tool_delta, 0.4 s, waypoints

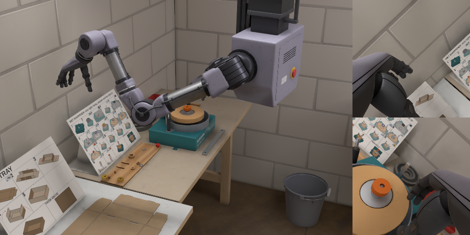R 100 1001 2357, -6 100 0, -96 -5 26, 50, tips 15 14 124, 23 80 125, 5 79 125, -11 40 66, -27 37 59. L -387 675 1716, 0 100 0, 83 0 -56, 96, tips 15 12 123, 26 -105 124, 5 -106 125, -16 -106 122, -40 -102 103. Base. Camera 1202, -1 43 90, 100 1 0

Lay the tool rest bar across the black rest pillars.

R571376541504498509501t500500500i500499500m500500500r500500500l500501499 L500500500500500500500 B500500500
